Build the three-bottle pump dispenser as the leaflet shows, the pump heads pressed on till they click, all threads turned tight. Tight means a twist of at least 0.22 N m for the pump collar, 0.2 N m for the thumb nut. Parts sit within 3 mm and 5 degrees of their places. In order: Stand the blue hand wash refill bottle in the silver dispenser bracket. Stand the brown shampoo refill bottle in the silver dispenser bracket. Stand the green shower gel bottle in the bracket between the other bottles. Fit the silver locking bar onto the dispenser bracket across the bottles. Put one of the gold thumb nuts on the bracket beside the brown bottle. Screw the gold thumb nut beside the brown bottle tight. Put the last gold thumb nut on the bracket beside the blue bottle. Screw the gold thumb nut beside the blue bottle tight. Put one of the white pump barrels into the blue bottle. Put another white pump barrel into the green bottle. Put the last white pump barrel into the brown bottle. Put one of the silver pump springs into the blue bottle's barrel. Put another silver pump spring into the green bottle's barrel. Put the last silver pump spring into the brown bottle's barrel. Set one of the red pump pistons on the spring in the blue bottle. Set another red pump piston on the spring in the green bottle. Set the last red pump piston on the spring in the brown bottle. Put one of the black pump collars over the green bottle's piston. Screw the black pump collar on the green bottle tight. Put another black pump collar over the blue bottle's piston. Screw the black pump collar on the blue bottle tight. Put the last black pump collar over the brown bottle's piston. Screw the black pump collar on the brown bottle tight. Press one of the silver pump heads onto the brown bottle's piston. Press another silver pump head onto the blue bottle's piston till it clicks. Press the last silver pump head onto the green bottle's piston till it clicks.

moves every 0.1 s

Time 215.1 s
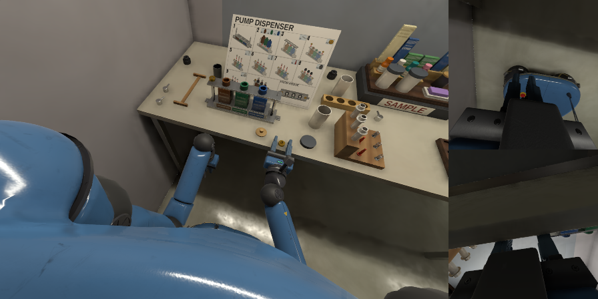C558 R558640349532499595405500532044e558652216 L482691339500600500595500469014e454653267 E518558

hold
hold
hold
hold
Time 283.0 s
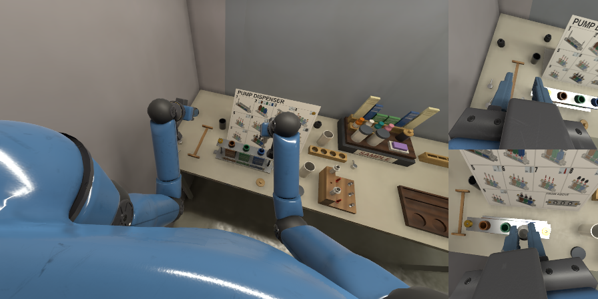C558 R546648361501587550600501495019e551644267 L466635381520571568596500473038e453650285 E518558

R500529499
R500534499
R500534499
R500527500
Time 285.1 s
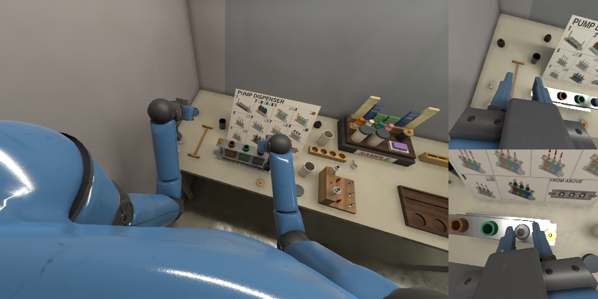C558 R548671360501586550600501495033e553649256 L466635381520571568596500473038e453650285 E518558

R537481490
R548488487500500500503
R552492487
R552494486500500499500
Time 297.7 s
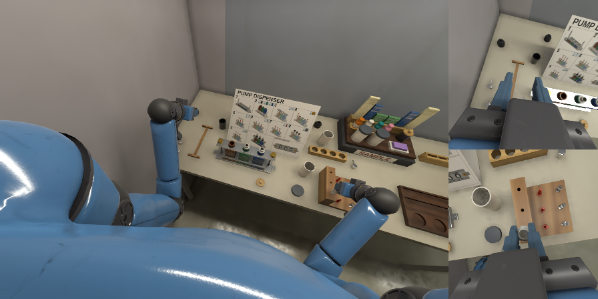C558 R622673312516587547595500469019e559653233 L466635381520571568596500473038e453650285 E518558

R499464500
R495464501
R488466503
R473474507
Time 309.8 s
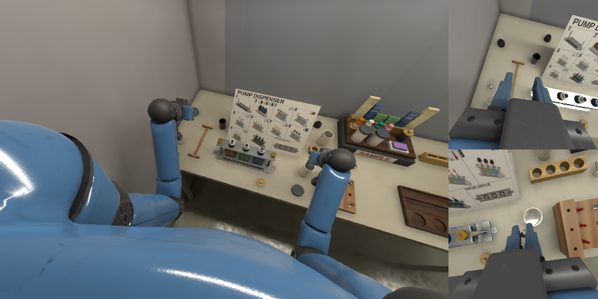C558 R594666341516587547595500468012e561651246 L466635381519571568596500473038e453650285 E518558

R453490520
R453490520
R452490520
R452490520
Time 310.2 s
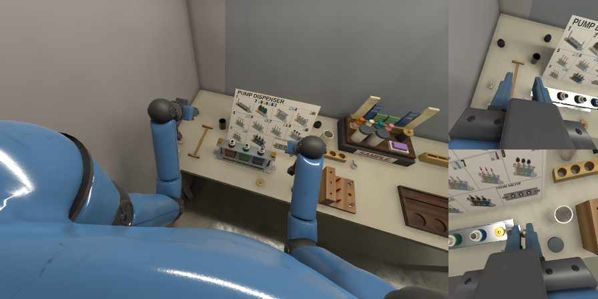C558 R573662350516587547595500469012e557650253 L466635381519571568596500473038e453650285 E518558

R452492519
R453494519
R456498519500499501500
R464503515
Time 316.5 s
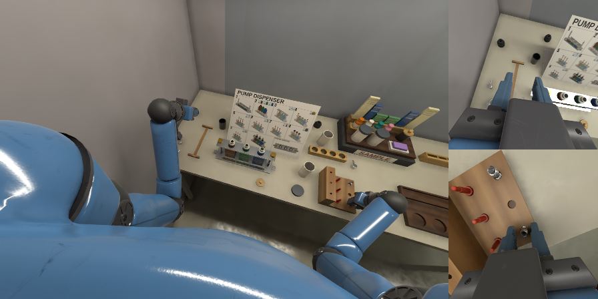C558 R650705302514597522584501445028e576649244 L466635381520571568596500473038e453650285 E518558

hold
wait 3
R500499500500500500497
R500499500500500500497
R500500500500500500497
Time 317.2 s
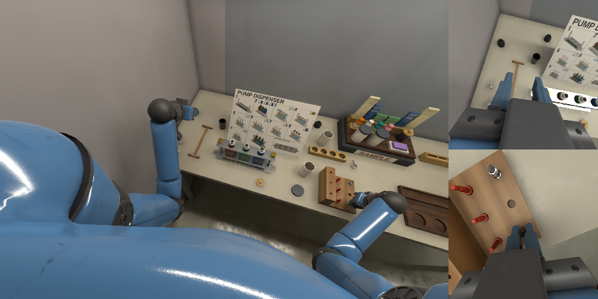C558 R650705302514597522584500445012e576649244 L466635381520571568596500473038e453650285 E518558

R500500500500500500497
R500497500500500500497
R500485500500500500497
R498471501500499500497
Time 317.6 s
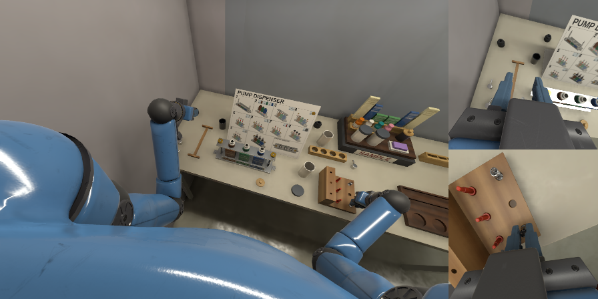C558 R650700302514597522584500445012e576649244 L466635381520571568596500473038e453650285 E518558

R492459505500498500497
R483454509499498500497
R472458514499497500497
R463466519500497500497
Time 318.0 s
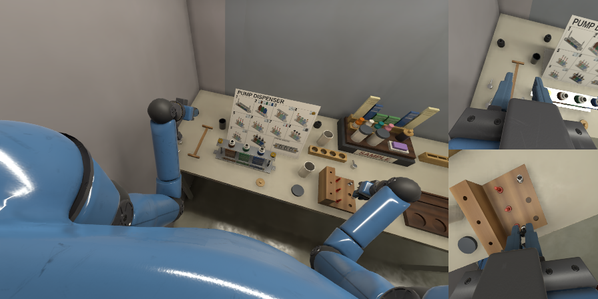C558 R641682307514597522586500449012e575649245 L466635381520571568596500473038e453650285 E518558

R457474522500497501497
R454481524500497501497
R452486525500497500497
R451490526500497500497
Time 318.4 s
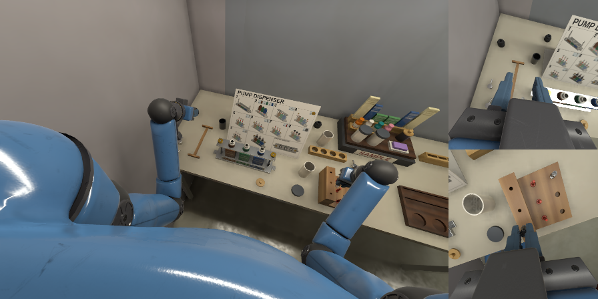C558 R620674318513597522588499452012e570650246 L466635381519571568596500473038e453650285 E518558

R451491525500497501497
R451491525500497501497
R451491525500497501497
R451491526500497501497
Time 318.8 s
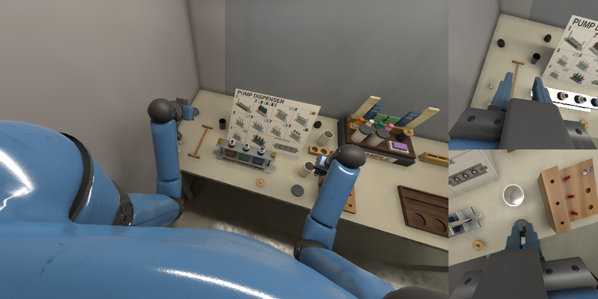C558 R599670329511597522590500456012e565650250 L466635381519571568596500473038e453650285 E518558

R452492526500497500497
R452492525501497500497
R451491525501497501497
R451491525500497501497
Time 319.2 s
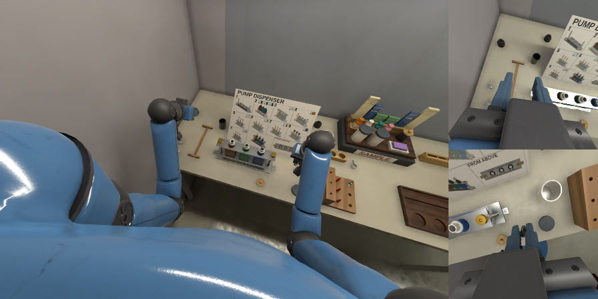C558 R577666340510597523592500460012e560649256 L466635381519571568596500473038e453650285 E518558

R452491525500497500497
R452491525500497500497
R452491525500497501497
R452491525500497501497
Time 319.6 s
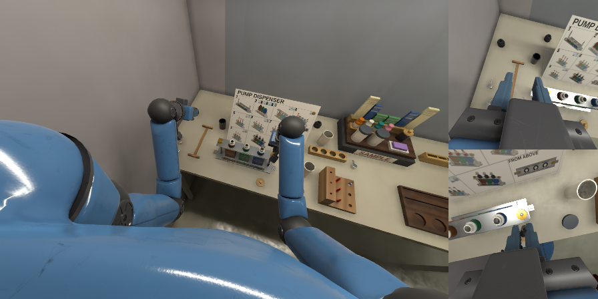C558 R556663351509597523593500464012e554645266 L466635381519571568596500473038e453650285 E518558

R452492525500497500497
R451494525501497500497
R453497524501497501497
R457500522500497501497
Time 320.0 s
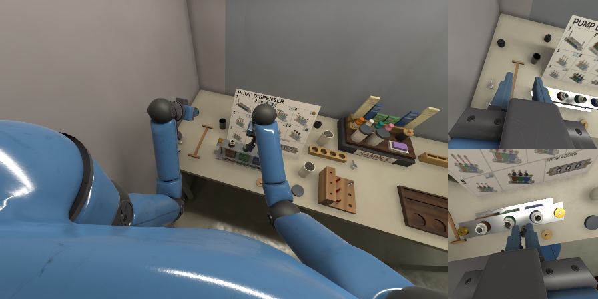C558 R535661362508597524595500468012e546639276 L466635381519571568596500473038e453650285 E518558

R469506516500498500497
R482510509501498500497
R493507504501499501497
R499502501500500501497
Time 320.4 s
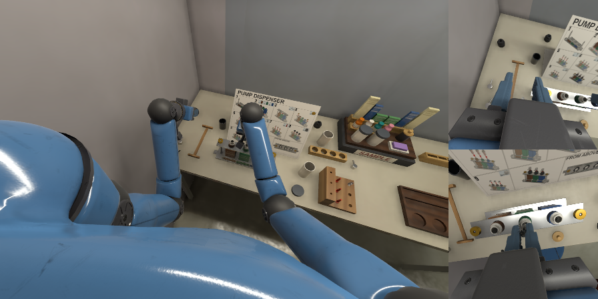C558 R527664366508597524595500470012e542636280 L466635381520571568596500473038e453650285 E518558

R501499499500500500497
R501499499500500500497
R500500500500500500497
R500504499501500501497
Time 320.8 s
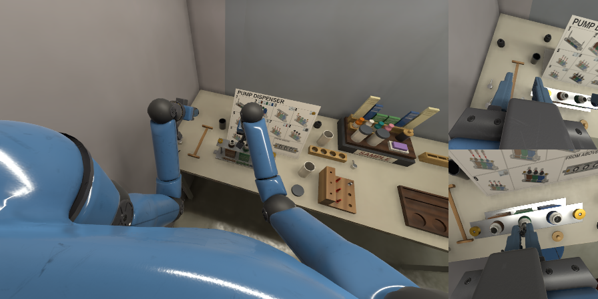C558 R528664366508597524595500470012e542636280 L466635381520571568596500473038e453650285 E518558

R501507498501500501497
R502508498500500500497
R501509500500500500497
R500510500500500500497
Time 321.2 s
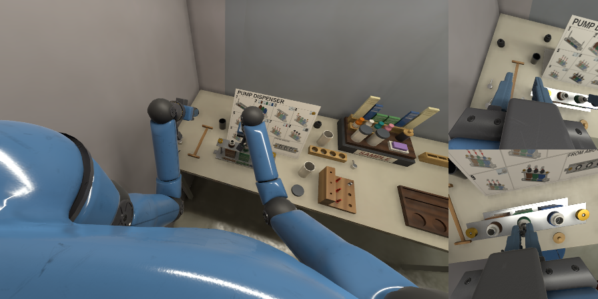C558 R528668366507597525595501470012e542638278 L466635381520571568596500473038e453650285 E518558

R499511500500500500497
R499514500500500500497
R500516499500500500497
R500510500500500500497
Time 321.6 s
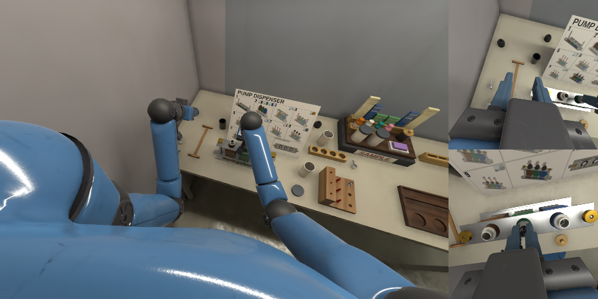C558 R528674365507597525595501470012e543639276 L466635381520571568596500473038e453650285 E518558

R500503500500500500497
R500499500501500500497
R500499499500500500497
R500500499500500500497
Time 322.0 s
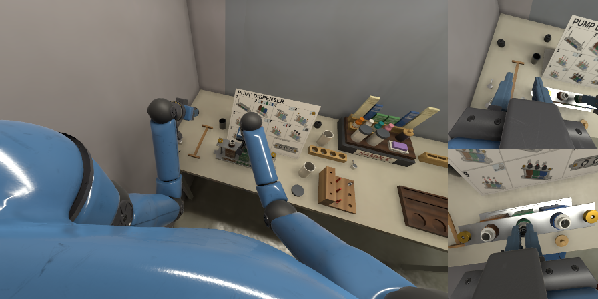C558 R528674365507597525595501470012e543639276 L466635381520571568596500473038e453650285 E518558

R500500500500500500513
hold
hold
hold
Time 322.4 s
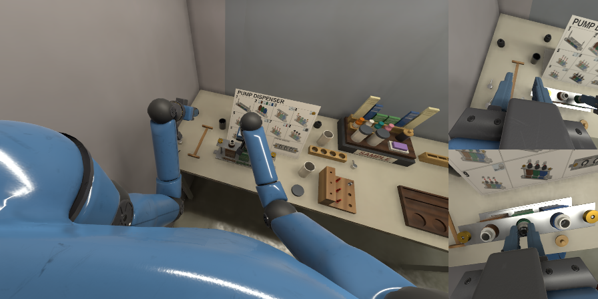C558 R528674365507597525595501470024e543639276 L466635381520571568596500473038e453650285 E518558

hold
hold
R501497500
R507486498
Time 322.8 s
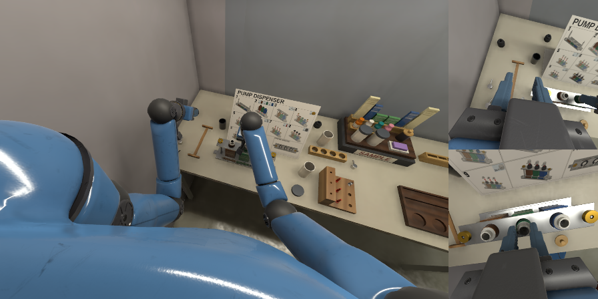C558 R528673365507597525595501470025e543639276 L466635381520571568596500473038e453650285 E518558

R515475495501500500503
R530478491
R545488487
R552498485
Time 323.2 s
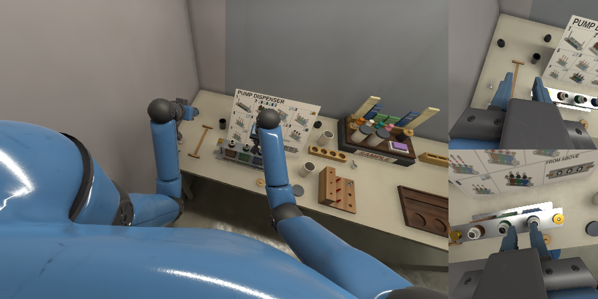C558 R544665361507596526595501470028e548641274 L466635381520571568596500473038e453650285 E518558

R554504485
R553507485
R552509485
R551510486
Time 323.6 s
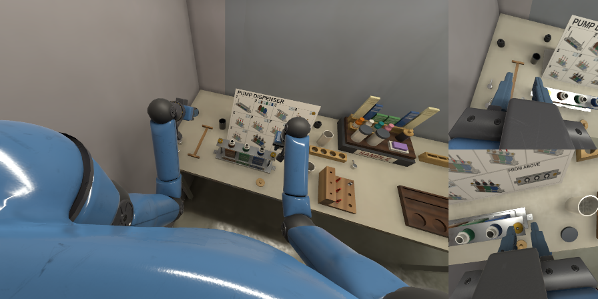C558 R567669354507596526595501470028e557645267 L466635381520571568596500473038e453650285 E518558

R551510486
R552510485
R552510485
R552509485
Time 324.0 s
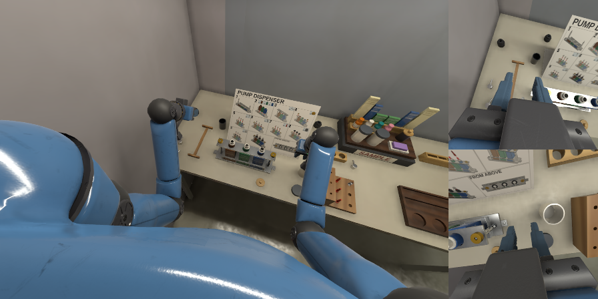C558 R590673348507596526595501470028e564646262 L466635381520571568596500473038e453650285 E518558

R551510485
R551510485
R552509485
R552509485
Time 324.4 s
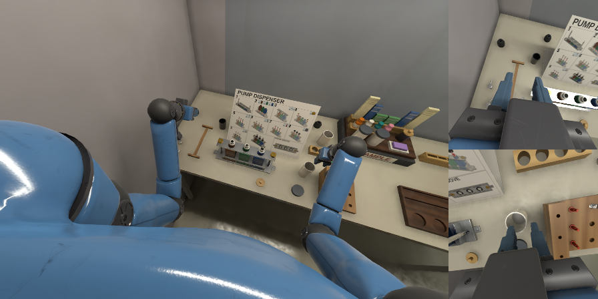C558 R613678341507596526595501470028e571646260 L466635381520571568596500473038e453650285 E518558

R551510486
R552510486
R552510485499501499500
R551510485
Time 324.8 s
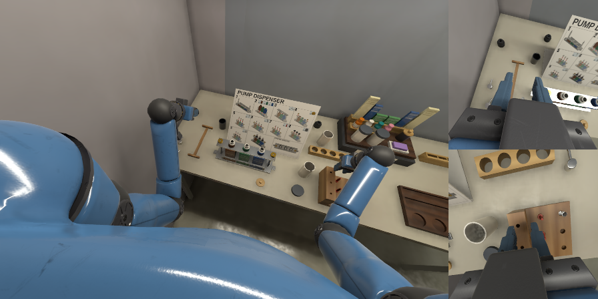C558 R636683335507597525595501469028e580644260 L466635381520571568596500473038e453650285 E518558

R550512486500500499500
R548515487
R543517488
R530517491
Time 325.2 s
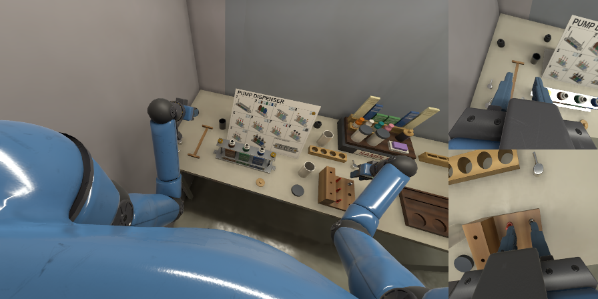C558 R656690329507597525595501470028e591639261 L466635381520571568596500473038e453650285 E518558

R516515495
R506509498
hold
hold
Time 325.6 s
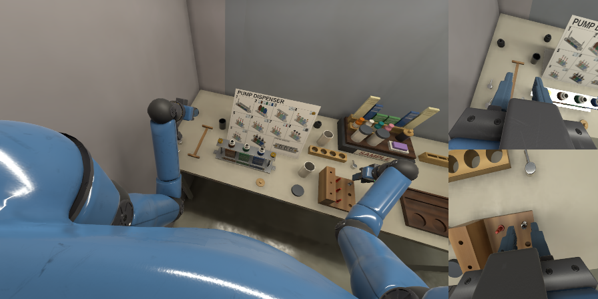C558 R659693328508596525595500470028e594638262 L466635381520571568596500473038e453650285 E518558

hold
R499516500
R499531499499501500500
R499529499
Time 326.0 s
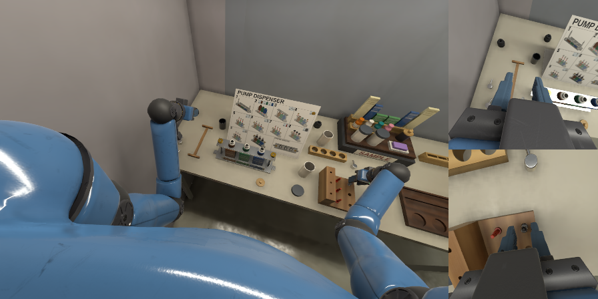C558 R658701328508597524595500469028e593638262 L466635381520571568596500473038e453650285 E518558

R500517500500500500481
R500508500
hold
R500500500
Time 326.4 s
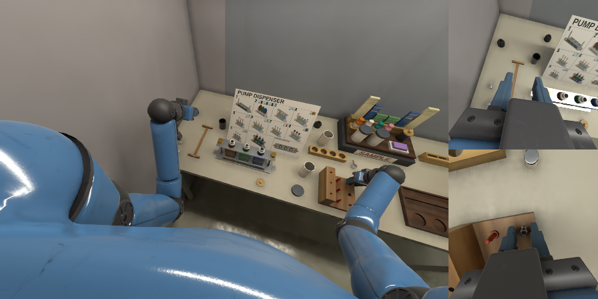C558 R659705328508597524595500469020e594637262 L466635381520571568596500473038e453650285 E518558

hold
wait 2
R499500499500500500497
R499500499500500500497
R500500500500500500497
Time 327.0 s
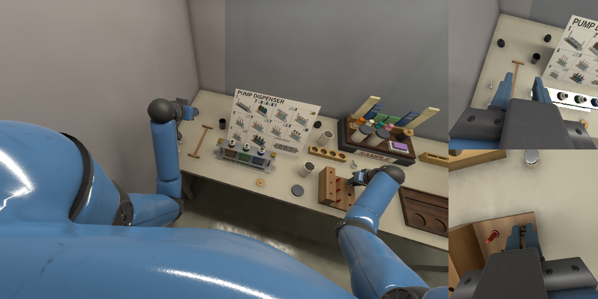C558 R658705328508597524595500469012e594638262 L466635381520571568596500473038e453650285 E518558

R500500500500500500497
R500500500500500500505
R500492500
R500479500
R496465502
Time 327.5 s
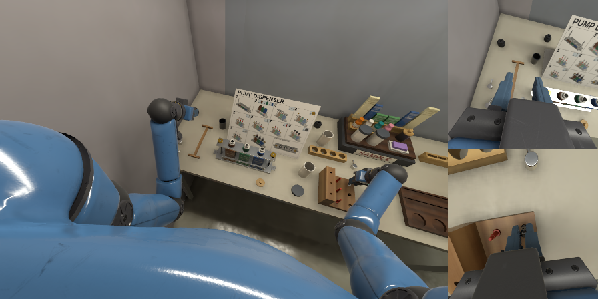C558 R658701328508597524595500469012e593638262 L466635381520571568596500473038e453650285 E518558

R489456506
R478456512
R468462517
R461471521
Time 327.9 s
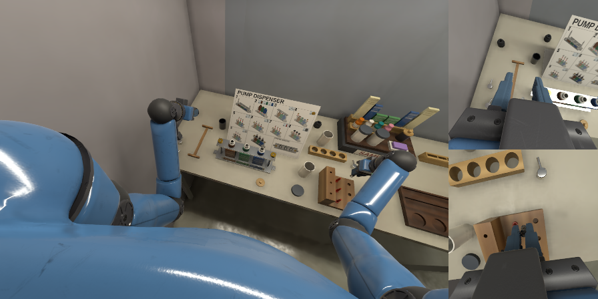C558 R650682333508597524595500469012e589639263 L466635382520571568596500473038e453650285 E518558

R457479524
R455485525
R454489525
R453491525
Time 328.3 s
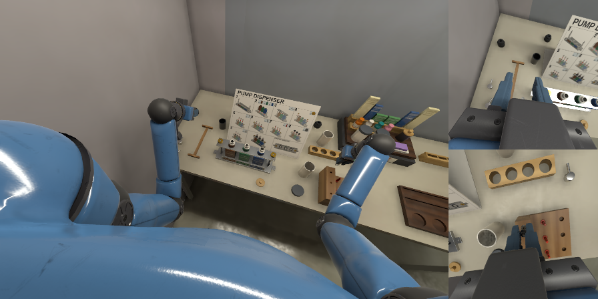C558 R630675344508597524595500469012e581641267 L466635381520571568596500473038e453650285 E518558

R453492526
R453492525
R453492524500499500500
R452492522
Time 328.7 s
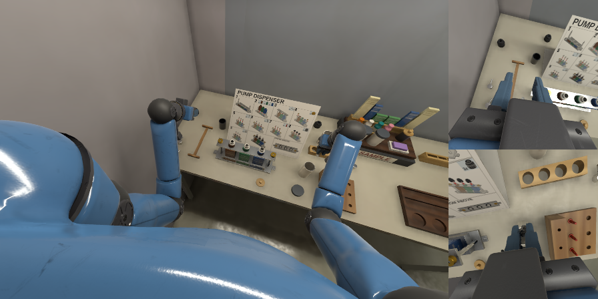C558 R609672355508597524595499469012e574640271 L466635381519571568596500473038e453650285 E518558

R451492520
R450492518
R449492516
R449492514
